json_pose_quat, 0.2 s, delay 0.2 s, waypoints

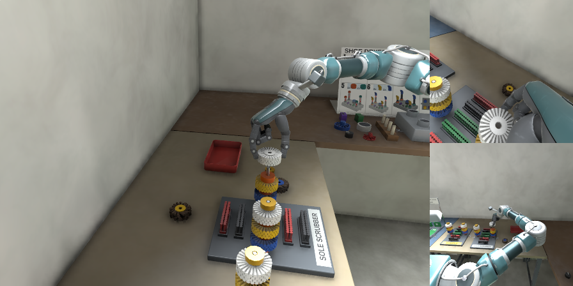R 603 -175 181, -9 36 -93, 97 23 0, 34, tips 15 11 125, 15 77 125, 7 44 63, -10 42 56, -22 41 51. Base. Camera 649 488 538, 12 -88 -45, -99 -13 1
{"arm": {"position": [0.603, -0.175, 0.181], "rotation": [0.150, -0.609, -0.770, -0.118], "gripper": 0.034, "thumb": [0.015, 0.011, 0.125], "index": [0.015, 0.077, 0.125], "middle": [0.007, 0.044, 0.063], "ring": [-0.010, 0.042, 0.056], "little": [-0.022, 0.041, 0.051]}, "base": [0.000, 0.000, 0.000]}

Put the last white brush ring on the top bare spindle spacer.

{"arm": {"position": [0.602, -0.176, 0.150], "rotation": [0.147, -0.610, -0.769, -0.121], "gripper": 0.019, "thumb": [0.015, 0.026, 0.123], "index": [0.016, 0.064, 0.123], "little": [-0.021, 0.041, 0.051]}, "base": [0.000, 0.000, -0.001]}
